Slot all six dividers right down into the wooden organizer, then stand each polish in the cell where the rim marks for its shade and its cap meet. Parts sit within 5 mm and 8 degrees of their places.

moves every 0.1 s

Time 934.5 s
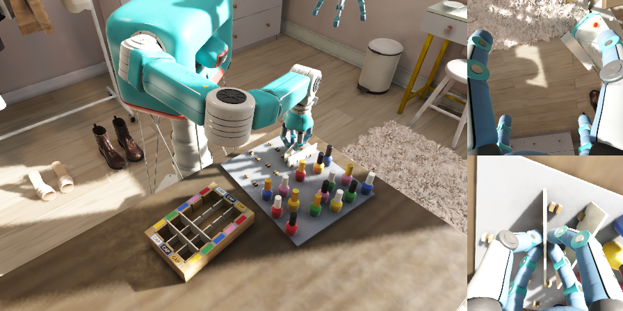C543 R545662440500600499514500401009t500489623i512500623m500511624r488500624e499596387 L583598519500600500467500406126t500573623i573500623m500427623r427500623e557556586

Rt500505500i495500500m500493499r506500499
Rt500505500i495500500m500498499r502500500
Rt500505497i492500496m500491495r508500496
Rt500514490i479500485m500478484r522500485
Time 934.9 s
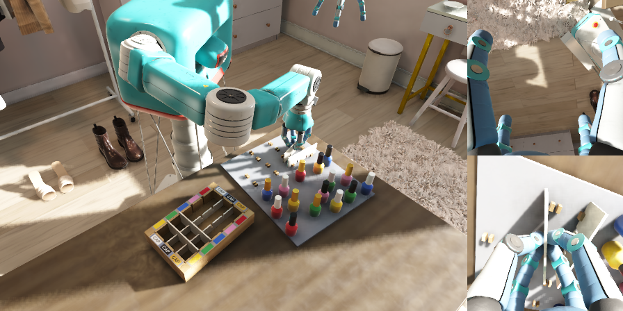C543 R545662440500600499514500401004t500491624i510500624m500509624r490500624e499596387 L583597519500600500467500406126t500573623i573500623m500427623r427500623e557556586

Rt500522483i469500474m500467473r532500473
Rt500523482i469500472m500467471r533500471
R499498500m500468473
R499493500i470500474r531500473
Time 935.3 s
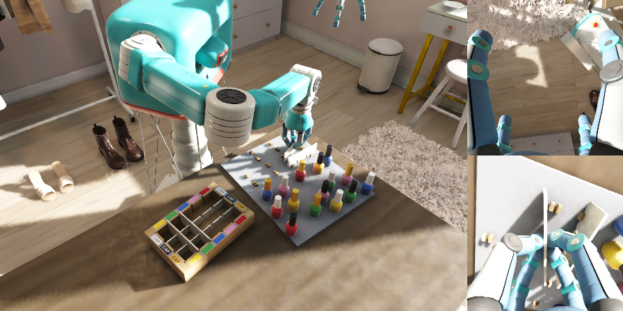C543 R545662440499600499514500401001t500493622i507500622m500507622r493500622e499596387 L583598519500600500467500406126t500573623i573500623m500427623r427500623e557556586

R499485500500499500500
R497474498500495500500
R492464493500490500500
R482460481500483500500
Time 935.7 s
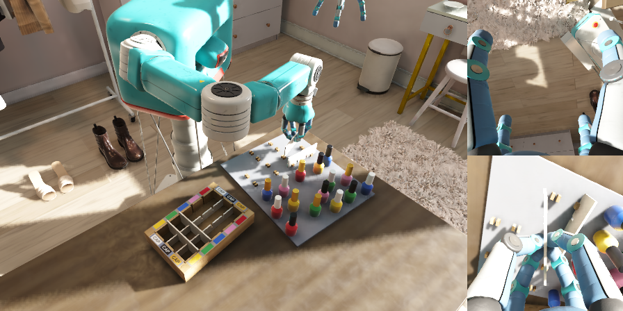C543 R543652438500600499522500402000t500493622i507500622m500507622r493500622e497591385 L583598519500600500467500406126t500573623i573500623m500427623r427500623e557556586

R471463469500477500500
R463476461500475500500e453482469
R458488455500474500500e444487469
R456495454500474500500e439490473
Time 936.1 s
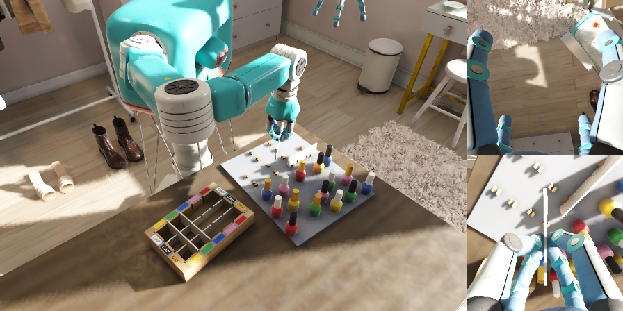C543 R528642423500600500555500416000t500493622i507500622m500507622r493500622e477583373 L583598519500600500467500406126t500573623i573500623m500427623r427500623e557557586

R456497453500474501500
R457499454500474501500
R456499453500474500500
R456499453500474500500
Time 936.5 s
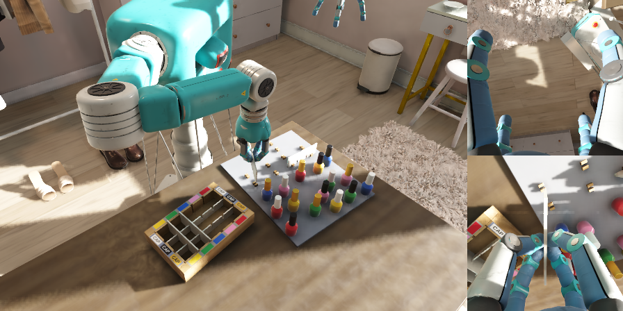C543 R509642403500600500582500443000t500493622i507500622m500507622r493500622e448579366 L583598519500600500467500406126t500573623i573500623m500427623r427500623e557557586

R456499453499474500500
R457500454499474500500
R458504455500474500500
R464514461500476501500
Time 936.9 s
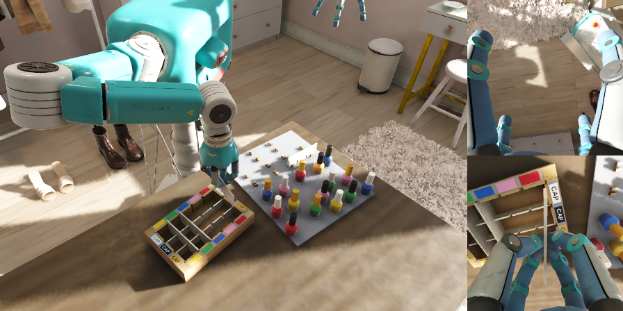C543 R490642384499600500598501478000t500493622i507500622m500507622r493500622e421571372 L583597519500600500467500406126t500573623i573500623m500427623r427500623e557557586

R472522470499479501500
R485522483499486500500
R494517494500493500500
R499509500500497500500
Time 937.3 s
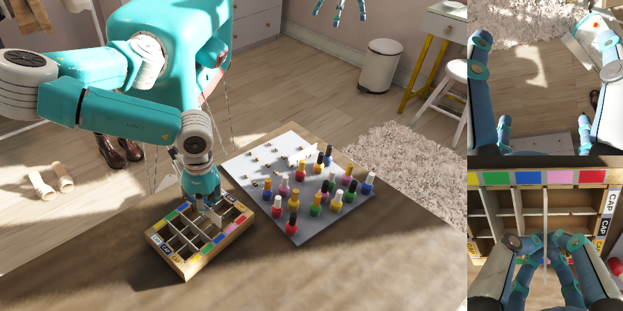C543 R482651376499600500600501500000t500493622i507500622m500507622r493500622e416570374 L583597519500600500467500406126t500573623i573500623m500427623r427500623e557557586

hold
hold
R499498500
R499499500
R499501500500500499500
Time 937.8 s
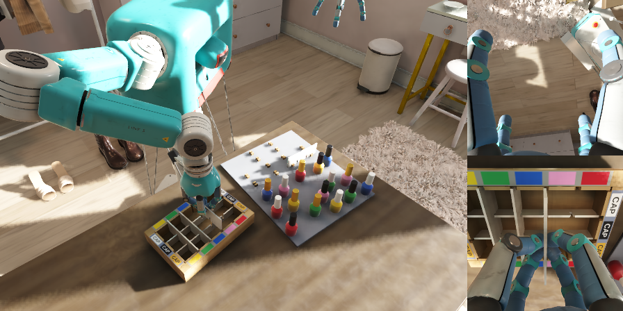C543 R482652376499600500600501501000t500493622i507500622m500507622r493500622e417570374 L583597519500600500467500406126t500573623i573500623m500427623r427500623e557557586

R499503500500500498500
R500503500500500498500
R500503500t500521484i470501473m499469473r532501472
R500504500
